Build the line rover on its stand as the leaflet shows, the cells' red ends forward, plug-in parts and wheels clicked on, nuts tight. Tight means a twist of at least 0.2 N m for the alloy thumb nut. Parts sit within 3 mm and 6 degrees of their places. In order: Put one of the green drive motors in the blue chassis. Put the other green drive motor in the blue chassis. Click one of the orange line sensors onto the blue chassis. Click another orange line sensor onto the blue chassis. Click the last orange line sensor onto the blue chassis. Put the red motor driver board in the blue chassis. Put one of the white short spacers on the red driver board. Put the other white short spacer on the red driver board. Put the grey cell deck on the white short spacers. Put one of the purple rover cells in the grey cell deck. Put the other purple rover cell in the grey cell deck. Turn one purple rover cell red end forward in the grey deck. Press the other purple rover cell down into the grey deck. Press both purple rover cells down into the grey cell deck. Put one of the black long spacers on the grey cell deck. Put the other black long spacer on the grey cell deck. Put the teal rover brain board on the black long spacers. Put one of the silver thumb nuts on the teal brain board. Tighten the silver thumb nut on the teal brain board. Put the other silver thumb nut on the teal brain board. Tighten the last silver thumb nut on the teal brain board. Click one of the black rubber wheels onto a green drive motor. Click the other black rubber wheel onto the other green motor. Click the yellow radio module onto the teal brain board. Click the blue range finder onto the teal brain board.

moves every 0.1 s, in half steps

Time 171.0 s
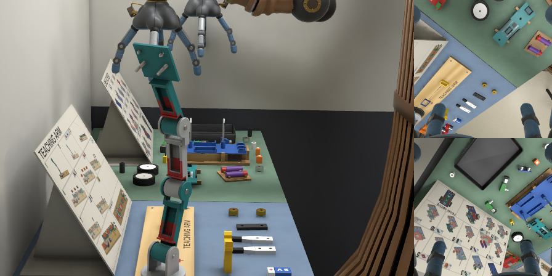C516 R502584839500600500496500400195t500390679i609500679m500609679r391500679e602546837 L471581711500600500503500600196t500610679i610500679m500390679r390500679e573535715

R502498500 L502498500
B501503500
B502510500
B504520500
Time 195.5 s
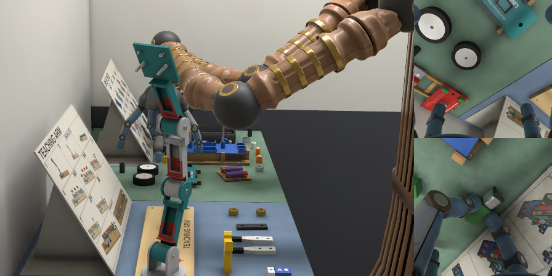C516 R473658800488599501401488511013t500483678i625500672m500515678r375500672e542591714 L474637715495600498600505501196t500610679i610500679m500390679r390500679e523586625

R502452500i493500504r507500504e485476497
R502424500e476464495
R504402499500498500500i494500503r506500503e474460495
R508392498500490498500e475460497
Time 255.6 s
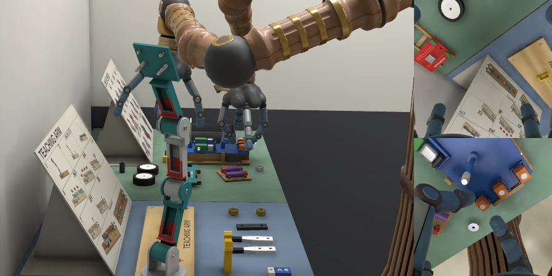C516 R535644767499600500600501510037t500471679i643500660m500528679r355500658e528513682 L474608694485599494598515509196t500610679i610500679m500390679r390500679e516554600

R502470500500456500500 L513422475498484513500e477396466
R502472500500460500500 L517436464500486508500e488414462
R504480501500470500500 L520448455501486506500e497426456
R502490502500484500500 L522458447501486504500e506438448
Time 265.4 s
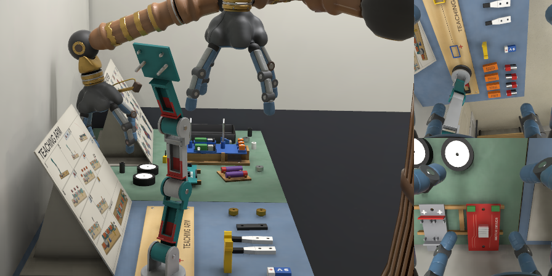C516 R441636704525597501432518429132t500424679i576500679m500576679r424500679e522529695 L518578603500600500580500560196t500610679i610500679m500390679r390500679e577521519

R502548502e496558511 L500550502e496554501
R502552502e495562513 L502554502e496556501
R503550504e495560513 L504550501e498552500
R505544503e496554511 L505542503e496546501
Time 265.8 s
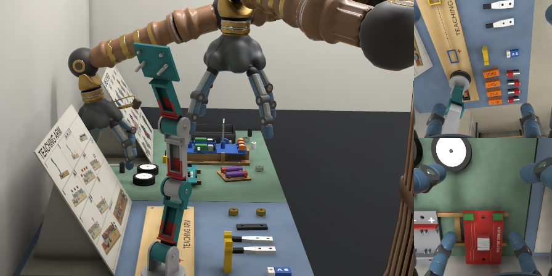C516 R441647704525597501432518429132t500424679i576500679m500576679r424500679e522541695 L518590603500600500580500560196t500610679i610500679m500390679r390500679e577532519

R504530501e497544507 L503530504e494540501
R502514502e498530509 L503514504
hold
hold
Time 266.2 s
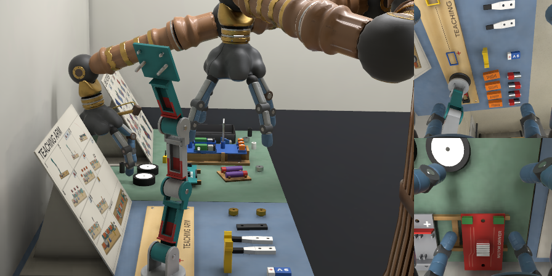C516 R441650704525597501432518429132t500424679i576500679m500576679r424500679e522545694 L518593603500600500580500560196t500610679i610500679m500390679r390500679e577537519

R505498503
hold
hold
R504506501
R506514501498498500500
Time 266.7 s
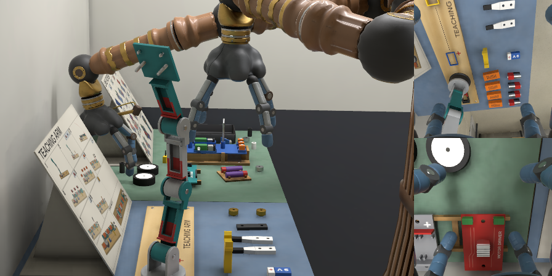C516 R441651704525597501432518429132t500424679i576500679m500576679r424500679e522546695 L518593603500600500580500560196t500610679i610500679m500390679r390500679e577537519

R504518501
R503516504
R505516503
R504514501
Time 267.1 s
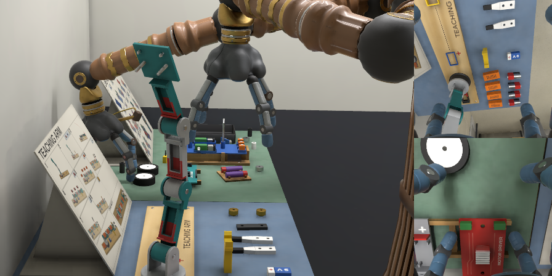C516 R441655704525597500433517428132t500424679i576500679m500576679r424500679e522549696 L518593603500600500580500560196t500610679i610500679m500390679r390500679e577537519

R502508502
L502498502
hold
hold
R509500502
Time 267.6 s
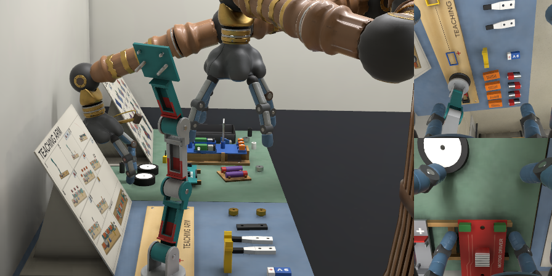C516 R441656704524597500433517428132t500424679i576500679m500576679r425500679e522550696 L518593603500600500580500560196t500610679i610500679m500390679r390500679e577537519

R515500503
R519500502
R519500502500498500500
R517500505
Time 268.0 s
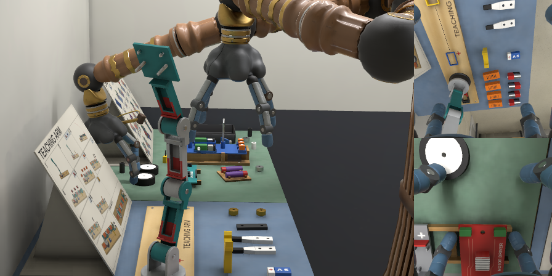C516 R444656704524597501433517428132t500424679i576500679m500576679r424501679e524548691 L518593603500600500580500560196t500610679i610500679m500390679r390500679e577537519

R517500505500496498500
R519500504
R519500504500498498500m501499500e500496500
R519500504500498498500r502498501
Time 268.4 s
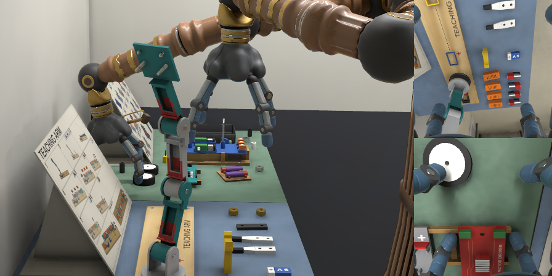C516 R447656704523597501435517426133t500424679i576500679m500577679r422502679e525546688 L518593603500600500580500560196t500610679i610500679m500390679r390500679e577537519

R519500504500496498500m501498500
R519500502m500499500r504497501
R517500503500498498500
R513500504r505497500
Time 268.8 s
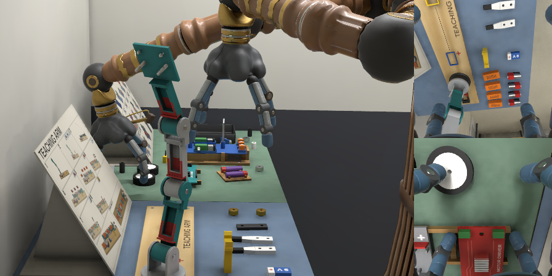C516 R449656705523597502437517424132t500424679i576500679m500576679r422500679e527544685 L518593603500600500580500560196t500610679i610500679m500390679r390500679e577537519

Rr505497500
Rr505498500
hold
Rr504499500
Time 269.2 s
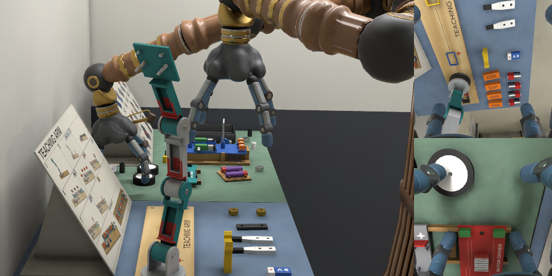C516 R450656705524597502437517424132t500424679i576500679m500576679r424499679e527544685 L518593603500600500580500560196t500610679i610500679m500390679r390500679e577537519

hold
hold
R498490500r503500500
R494480501
